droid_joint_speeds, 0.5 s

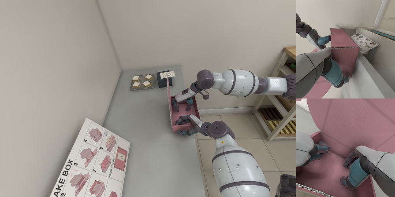R joints 31 22 -23 90 28 -65 2, 728 -176 823, 1 1 -100, 94 33 1, 38, tips 22 29 153, 30 87 155, 6 88 154. L joints 46 28 -73 98 -13 -50 4, 692 -17 831, 74 33 -58, -41 91 -1, 18, tips 21 -43 151, 29 -85 154, 5 -79 154. Torso joints 562. Base. Camera 532 406 1549, 44 -57 -69, -87 -47 -17

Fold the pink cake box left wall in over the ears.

[0.02, 0.01, 0.00, 0.03, 0.02, -0.07, 0.01, 0.63, -0.001, -0.005, 0.000, 0.000, 0.002, 0.000, 0.000, 0.000, 0.000, -0.01, 0.00, 0.01, 0.03, -0.01, 0.00, 0.00, 0.98, 0.000, -0.009, -0.005, -0.001, 0.007, -0.003, 0.000, 0.004, -0.003, 0.002, 0.000, 0.000, 0.000]
